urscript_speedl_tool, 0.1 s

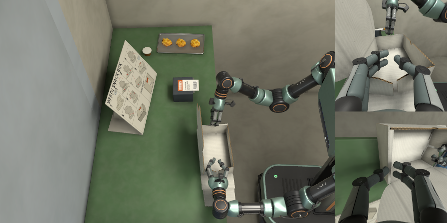R 141 1491 914, -22 87 -44, 13 -42 -90, 7, tips 0 -13 144, 12 13 146, -12 10 146. L 143 1507 703, 2 14 99, 99 15 -4, 11, tips 0 15 145, 12 -13 146, -12 -14 147. Base. Camera 2368, -5 83 55, 100 6 0

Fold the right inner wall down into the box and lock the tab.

speedl(in_tool([0.005, -0.004, 0.023, 0.00, 0.00, 0.00]), a=5) # right
rq_move(255) # right
set_thumb([0.000, 0.093, -0.041]) # right
set_index([0.000, -0.072, -0.030]) # right
set_middle([0.000, -0.073, -0.030]) # right
speedl(in_tool([0.000, 0.000, 0.000, 0.00, 0.00, 0.00]), a=5) # left
rq_move(228) # left
set_thumb([0.000, 0.000, 0.000]) # left
set_index([0.000, 0.000, 0.000]) # left
set_middle([0.000, 0.000, 0.000]) # left
set_base([0.000, 0.000, 0.00])
